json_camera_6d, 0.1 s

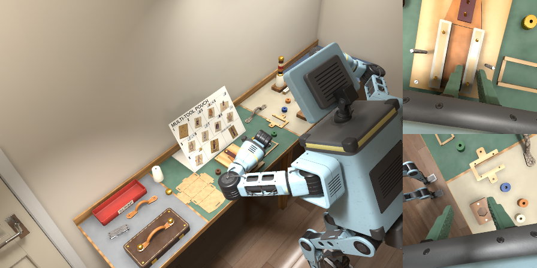R 563 -239 1908, -17 82 54, -49 -55 67, 60. L 266 137 1818, -13 54 83, 71 -53 46, 27. Base. Camera 2213, -11 -72 -68
{"right": {"position": [0.563, -0.239, 1.908], "rotation": [-0.853, 0.152, -0.499, -0.492, -0.551, 0.674], "gripper": 0.060}, "left": {"position": [0.266, 0.137, 1.818], "rotation": [-0.691, -0.649, 0.319, 0.712, -0.531, 0.460], "gripper": 0.027}, "base": [0.000, 0.000, 0.000]}

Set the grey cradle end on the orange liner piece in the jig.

{"right": {"position": [0.563, -0.239, 1.908], "rotation": [-0.853, 0.151, -0.499, -0.492, -0.551, 0.674], "gripper": 0.060}, "left": {"position": [0.261, 0.120, 1.800], "rotation": [-0.693, -0.648, 0.316, 0.709, -0.533, 0.462], "gripper": 0.027}, "base": [0.000, 0.000, 0.000]}
